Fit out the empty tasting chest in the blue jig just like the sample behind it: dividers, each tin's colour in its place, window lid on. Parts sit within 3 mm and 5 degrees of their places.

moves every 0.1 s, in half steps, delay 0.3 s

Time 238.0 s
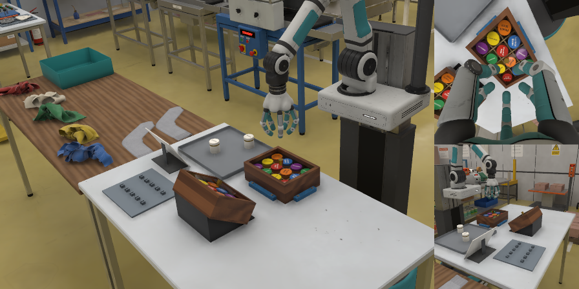C528 R537704646500600500558500418050t500467646i531490646m519527646r480526646l469490647e605581692

hold
hold
hold
hold
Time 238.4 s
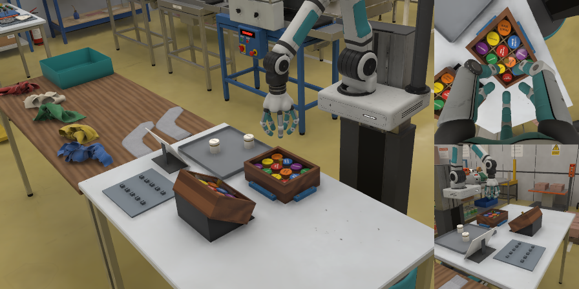C528 R537704646500600500558500418050t500467646i531490646m519527646r480526646l469490647e605581692

hold
hold
hold
hold
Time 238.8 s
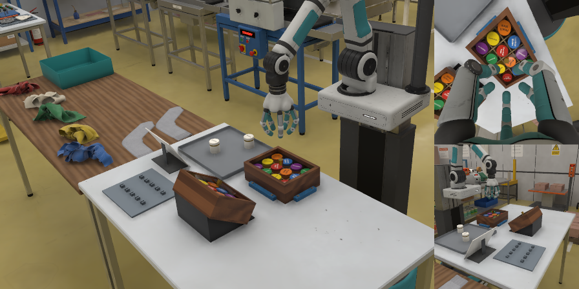C528 R537704646500600500558500418050t500467646i531490646m519527646r480526646l469490647e605581692

done
